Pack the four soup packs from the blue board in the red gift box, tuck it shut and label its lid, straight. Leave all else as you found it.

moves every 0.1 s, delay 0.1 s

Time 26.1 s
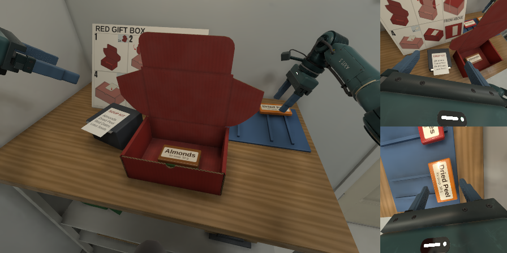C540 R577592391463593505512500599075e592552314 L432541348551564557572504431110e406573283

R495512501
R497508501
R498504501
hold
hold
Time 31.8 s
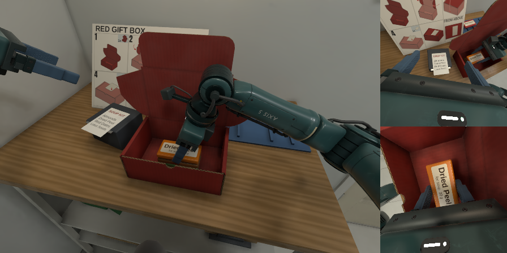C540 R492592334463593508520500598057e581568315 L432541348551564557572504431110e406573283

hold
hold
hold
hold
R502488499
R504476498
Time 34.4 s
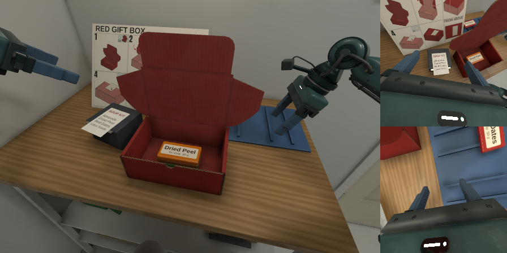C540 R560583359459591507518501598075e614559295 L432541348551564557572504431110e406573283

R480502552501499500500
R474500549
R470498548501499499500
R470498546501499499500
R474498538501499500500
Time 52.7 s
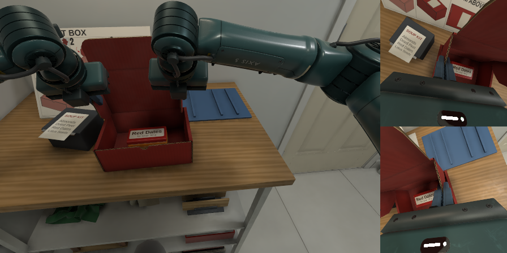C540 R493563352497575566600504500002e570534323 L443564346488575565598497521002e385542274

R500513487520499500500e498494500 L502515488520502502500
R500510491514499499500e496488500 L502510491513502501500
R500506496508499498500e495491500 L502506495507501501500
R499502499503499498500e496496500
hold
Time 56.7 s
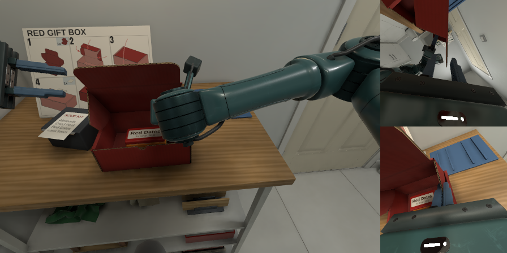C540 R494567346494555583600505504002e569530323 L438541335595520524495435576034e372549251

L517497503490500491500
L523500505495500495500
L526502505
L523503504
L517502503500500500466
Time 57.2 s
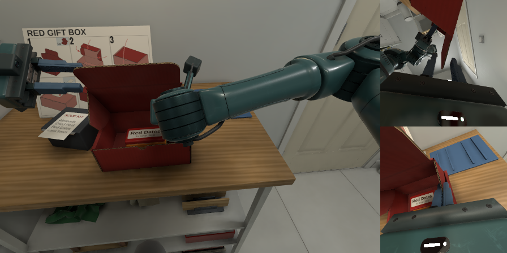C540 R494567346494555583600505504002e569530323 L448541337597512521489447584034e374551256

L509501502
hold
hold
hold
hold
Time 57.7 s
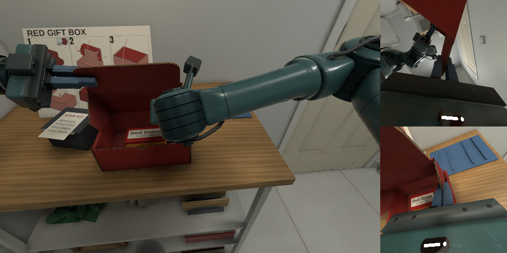C540 R494567346494555583600505504002e569530323 L452541338597512521488446584004e375551258

hold
hold
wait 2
R500500501500501499514
hold
R500500500
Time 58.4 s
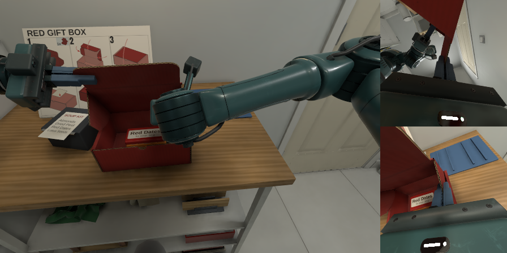C540 R494567347494555584600505503011e568530323 L452541338597512521488446583002e374551258

hold
R500498497
R501493490500498500500e500485497
R505486484499495499500e508476494 L500501500500500500500
R512479480496492497500e521478491 L500502500501500500500
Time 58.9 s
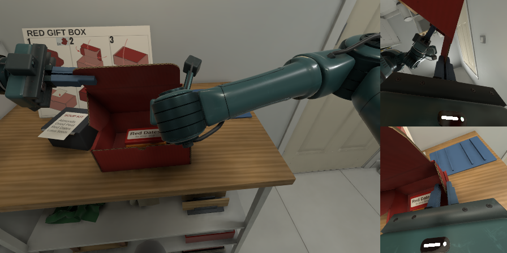C540 R494566344493555583600504505016e570525321 L452541338597512520489446583002e375551258

R521475483492490496500 L500503499506499501500
R526475491488488496500 L500505496513499501500
R523477496488487496484 L500506494518499502500
R513481498492488498500 L500508494522500502500
R503486499495489498500 L499508494524500502500
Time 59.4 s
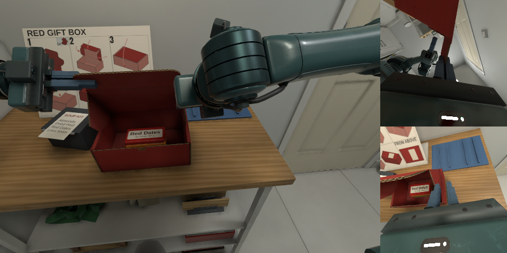C540 R505553338482568571597500525011e590520313 L452543336597511523491430571002e373554254

R499487499496490499500 L499509494525500502500e497509489
R499487499497490499500 L500509495525500502500
R500487499497490499500 L500510495526500503500
R496489498497490499500 L500510496526500503500
R490491497497490499500 L500510497526500502500
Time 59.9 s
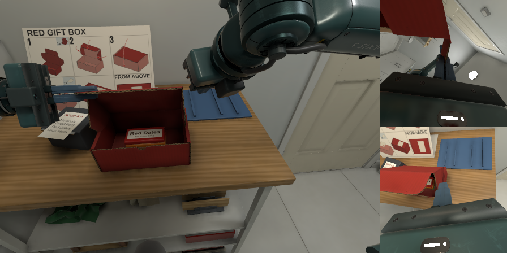C540 R505546337470572562590500543000e595519310 L452547333596505526496406534002e373559249

R481496495498491499500 L500510498526500502500
R470501494499492500500e480495510 L500510498526500503500
R461506492500492500500e471494513 L500511499526500503500
R456509491501493501500e465497515 L500510500525500503500
R452511490501493501500e460498515 L500510500525500503500
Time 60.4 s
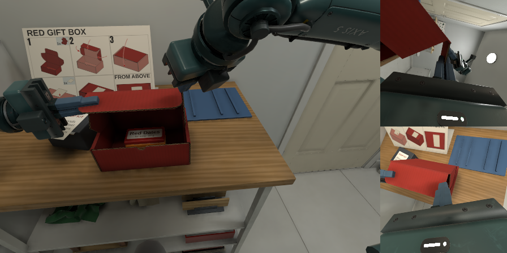C540 R491546333462574555582500557000e583517316 L453553332596498527501401488002e375567247

R451511491501493501500e459499513 L500510501525500503500
R454511492502493501500 L499509502524500503500
R460512494501494501500 L499508502521500503500
R468513497501495501500 L500506502516500502500
R479514502 L500504501509500501500
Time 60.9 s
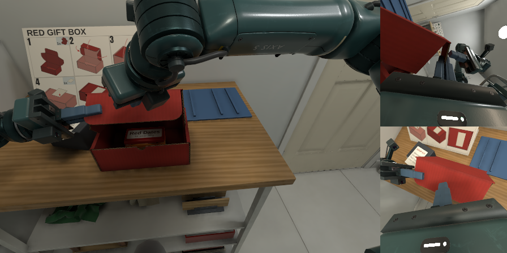C540 R467552329454573552575500566000e564518321 L452557332596492525506414450002e378575248

R489513505
R495510505 L500500500501500501500
R497506503
hold
hold
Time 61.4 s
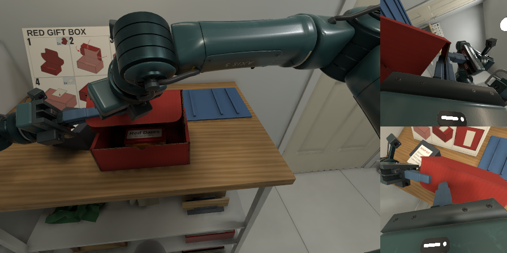C540 R462557331453572552574500567000e561521322 L452558333596492525507416445002e379575248

L501499499500500501516
hold
R500502501
L500501501500500500500
L499501501
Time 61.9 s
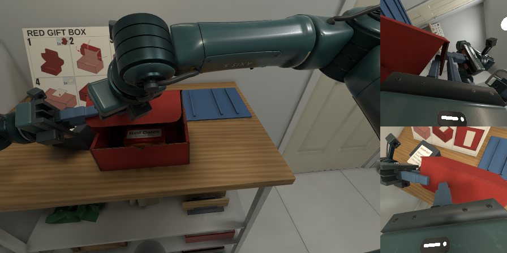C540 R462557331453572552574500567000e561521322 L452558332597492525508417445018e378575248

L492501499
L482501497500501500500
L471502496500502501500
L464503497502502502482
L470500503507503506500
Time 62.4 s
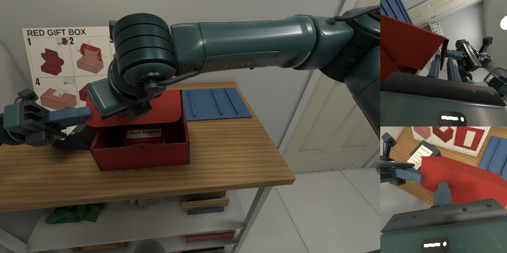C540 R462557331453572551574500567000e561521322 L443558331597493523507417445018e376573245

L481497511513504510500
L491494518518505514500
L496494522520505517500
L497493524520505517500
L497492524521505517500
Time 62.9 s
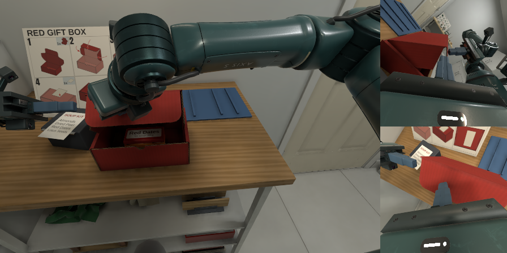C540 R462557331453572551574500567000e561521322 L436556338598510516519439423000e380568259

L497493524521505517500
L498493524520505517500
L505495522519505517500
L514497519518505517500
L526500514515506517500
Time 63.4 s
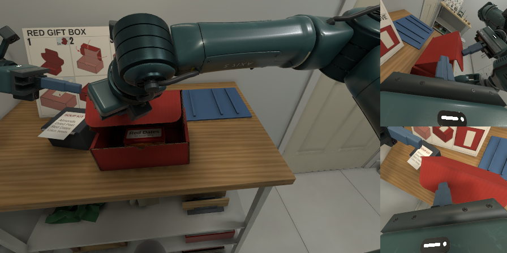C540 R462557331453572551574500567000e561521322 L436553350593535514523477405000e386559273

L535503511511507517500
L538506506508507515500
L535508501506506512500
L522508496504503507500
L509505494
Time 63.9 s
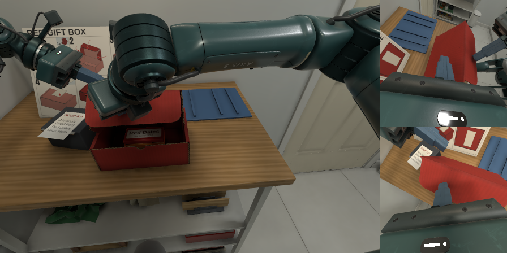C540 R462557331453572551574500567000e561521322 L454555354582556511514499401000e392555281

L501504496
L500502499500500500500
hold
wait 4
L499500501
hold
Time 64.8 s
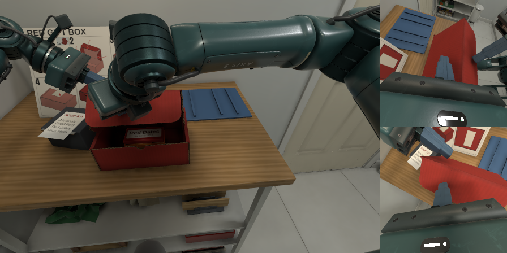C540 R462557331453572551574500567000e561521322 L455557352581557512514500401000e392555280

hold
hold
R500504501 L501502498500499500500
R498507501 L501504495
R497510501501501500500 L500506493500498500500
R496513502501502501500 L500507491500497500500
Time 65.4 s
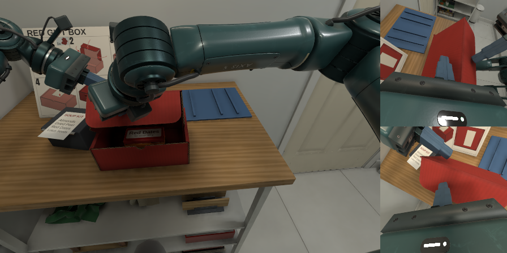C540 R462558331453572552574500567000e560522322 L455557351581557513515500401000e390557278

R498514502502502502500 L501508490500497500500
R498513503504502503500 L502508489499497500500
R499514504505501503500 L502507490499497500500
R499514505505500504500 L502507491499498500500
R500513506505500504500e503508501 L502507492499498500500
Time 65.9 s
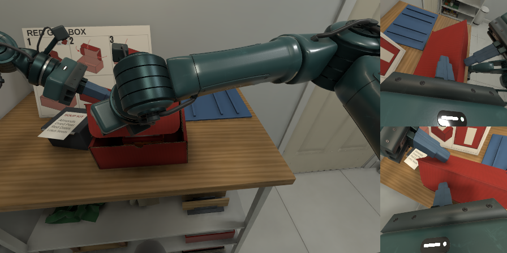C540 R461565331451567556576500566000e559527323 L455561347580557519523501403000e386559272

R500512505505501504500 L502507492499498500500e493501491
R500511503506501504500 L502508492499498500500
R500510502505500504500 L502508492499498500500
R500509501504500504500 L502509492499498500500
R501508500504501503500 L502509492499498500500
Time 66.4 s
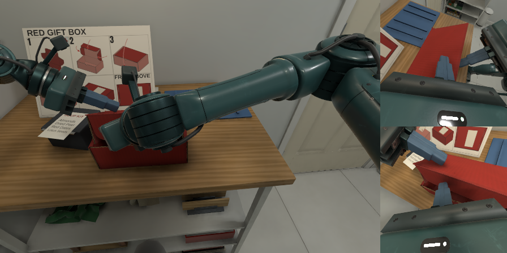C540 R461571331446558561575500566000e560532324 L455564344579557523528501404000e383561268

R501507498504501503500 L502509492499498500500
R501506498503501503500 L502510493499498500500
R501506497503500502500 L502511493499497500500
R500505497503500502500 L502511493499497500500
R500503497 L501510494
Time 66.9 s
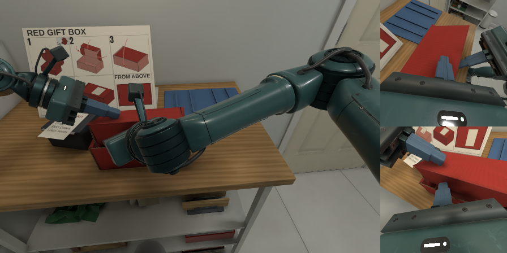C540 R461575329444553564575500566000e560536324 L456568341577557529534501406000e380562263

R500501498502501502500 L500509496498499500500
L500508498
L501506499499500501500
hold
hold
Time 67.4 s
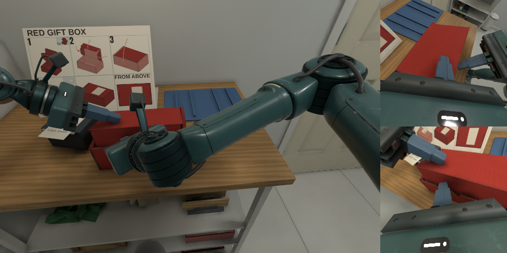C540 R461577328443551565576501565000e559538324 L456569341577556530536501407000e380563262

R500496499500499499500 L500505499
R501495495498498497500 L500506499
R502493490495497495500 L500509498499499501500
R503493486492496493500e500483498 L499510499500496501500
R506491490492495492500e505480497 L499513499500495500500
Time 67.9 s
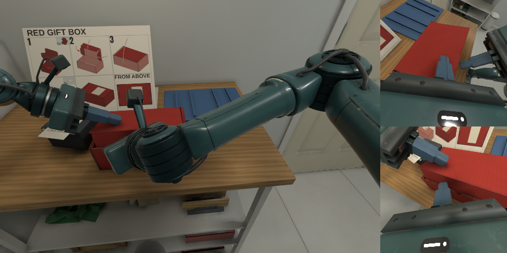C540 R462575324444557560573500568000e560533324 L456571340576557530537500407000e379564260

R509490496492495492500 L499515498499494500500
R510490500492494492500 L499515498499495501500
R511489502492494492500 L500513498500496500500
R511489502492494492500 L500511499500496500500
R510489502493494493500 L500510499500497500500
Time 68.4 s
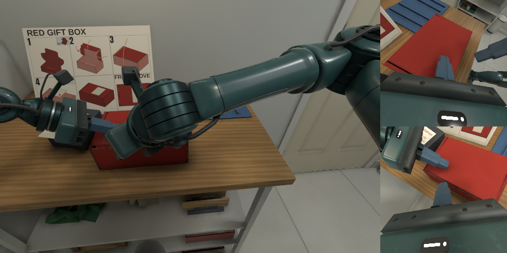C540 R467569323449573545566499575000e567525322 L456578339573557537545500411000e378565256

R508492501495495495500 L500508500500498500500
R505496500497497497500 L500506500
R502498501
L500505500499500501500
hold
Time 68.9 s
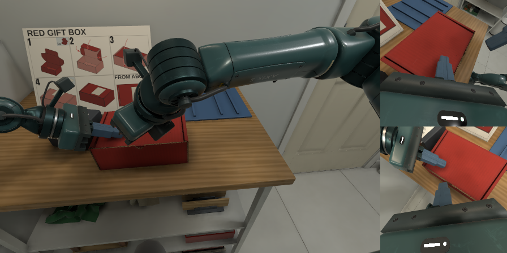C540 R470566323451579538561500579000e569523321 L456580339573556540548500412000e377566255

hold
hold
hold
R499501501
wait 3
L500498500
L499491501499500500500
L495481502499498497500
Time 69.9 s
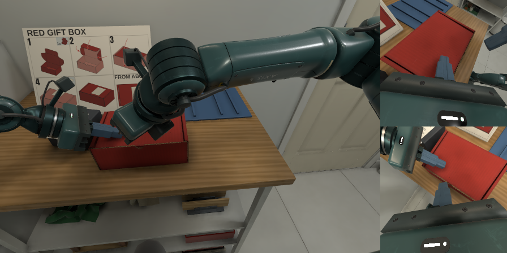C540 R470566323451579538561500579000e569523321 L455579339572557539548500412000e377565255

L489476501499496493526
R501500502 L479479499499493486500
R502500505499499499516 L470484499499490480500
R504499511498498498500 L465488499498488477500
R506498516498498497500 L463489499497487476500
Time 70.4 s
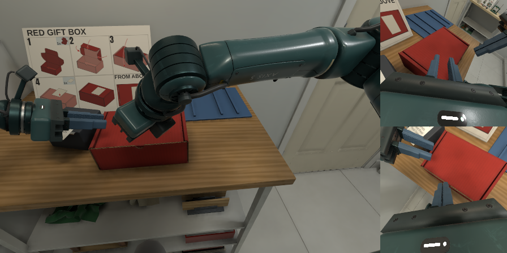C540 R470566326452580536560500580010e571524321 L443569339579537550558483420026e373565244

R508499520498498496500 L463491499497488476500
R509499523497497496500 L464494498495488476500
R509498524497496496500 L466498496493489477500
R510498524497496496500 L468500495491490478500
R510498524497497495500e503498499 L468504493488491477500
